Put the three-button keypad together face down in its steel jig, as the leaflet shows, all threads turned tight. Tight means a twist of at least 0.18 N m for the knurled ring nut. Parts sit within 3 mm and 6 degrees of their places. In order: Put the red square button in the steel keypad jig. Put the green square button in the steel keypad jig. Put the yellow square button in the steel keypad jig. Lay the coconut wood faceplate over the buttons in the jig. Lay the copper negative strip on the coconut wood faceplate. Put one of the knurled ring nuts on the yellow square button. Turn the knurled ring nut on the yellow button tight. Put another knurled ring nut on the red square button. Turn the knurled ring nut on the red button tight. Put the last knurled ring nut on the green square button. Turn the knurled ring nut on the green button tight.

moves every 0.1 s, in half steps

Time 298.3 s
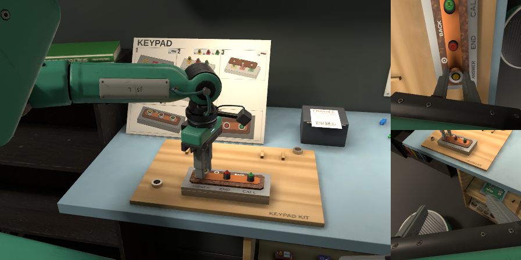C528 R556584336462568562587504549110e605613244 L503614425500600500446501416024e413550401

L498500499500612500500e502510501
L498500499501612498500
L498500499500610500500
L498500499500610500500
L498500499500610500500
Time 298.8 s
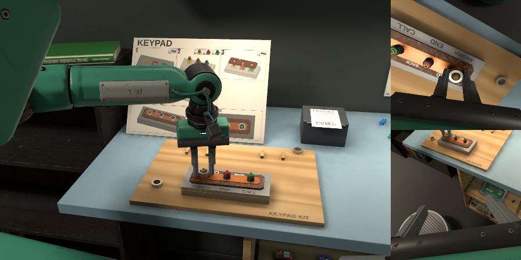C528 R556584336462568562587504549110e605613244 L503614425501600501400501505024e413553402

L498500499500610500500
L498500499500610500500
L498500499500612500500e504506500
L498500499500604500500
L498500499501562498500
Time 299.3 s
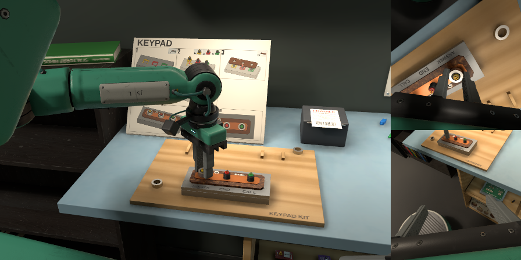C528 R556584336462568562587504549110e605613244 L503614425500600501448500585024e413555402

L498500499501522498500
hold
hold
L498500499500498500511
hold
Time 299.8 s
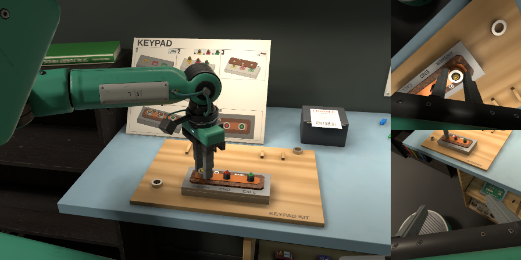C528 R556584336462568562587504549110e605613244 L503615425501600501451500587035e412556402

hold
hold
L497496498500492500500
L497496498500454500500
L498498499500414500500
